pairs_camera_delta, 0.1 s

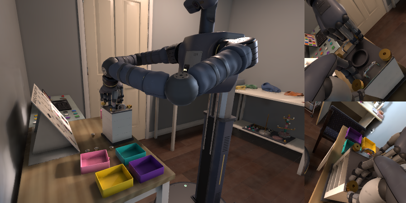R -187 -7 939, -3 96 27, 36 26 -89, 18, tips 14 31 124, 23 64 125, 6 63 125, -10 40 59, -21 39 54. L -188 32 796, -3 97 25, 36 25 -90, 18, tips 17 -31 124, 23 -63 125, 6 -63 125, -10 -40 60, -21 -40 54. Base. Camera 437, 3 -96 -26

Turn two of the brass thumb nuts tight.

R: position x=+1 y=-1 z=+0 rotation rx=-1.3 ry=+16.8 rz=+4.6 grip=-15 thumb thumb_x=+1 thumb_y=+3 thumb_z=+0 index index_x=+0 index_y=-2 index_z=+0 middle middle_x=+0 middle_y=-1 middle_z=+0 ring ring_x=+0 ring_y=+1 ring_z=+0 little little_x=+0 little_y=+0 little_z=-1 | L: position x=-1 y=-1 z=+1 rotation rx=-0.2 ry=+16.8 rz=+4.9 grip=-15 thumb thumb_x=-1 thumb_y=-3 thumb_z=-1 index index_x=+0 index_y=+2 index_z=-1 middle middle_x=+0 middle_y=+1 middle_z=-1 ring ring_x=+0 ring_y=-1 ring_z=+0 little little_x=+0 little_y=+0 little_z=-1 | base forward=+0 left=+0 turn_left=+0.0
